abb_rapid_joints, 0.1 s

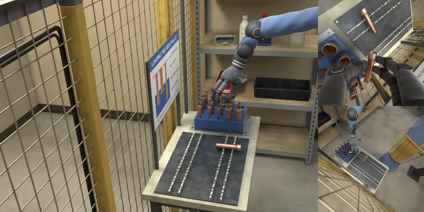R joints 87 66 -97 101 -53 6 60, 806 -394 181, 28 39 -88, 34 82 47, 14, tips 0 -19 176, 15 20 178, -15 14 178. Torso joints 834. Base. Camera 140 1022 976, 52 -72 -46, -83 -55 -7
MoveAbsJ [87.0,65.9,-97.3,101.2,-53.4,5.9,59.8], vmax, fine, tool0;
g_MoveTo 13.8;
Set_thumb [0.0,-19.4,175.6];
Set_index [15.2,20.0,177.8];
Set_middle [-15.2,13.7,177.9];
Set_torso [834.0];
Set_base [0.0,0.0,0.0];

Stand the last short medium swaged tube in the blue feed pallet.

MoveAbsJ [81.4,74.4,-93.9,101.9,-42.1,14.4,72.3], vmax, fine, tool0;
g_MoveTo 0.4;
Set_thumb [0.0,-1.3,167.3];
Set_index [15.2,4.0,172.0];
Set_middle [-15.2,-3.3,170.8];
Set_torso [836.6];
Set_base [0.0,-0.1,0.0];
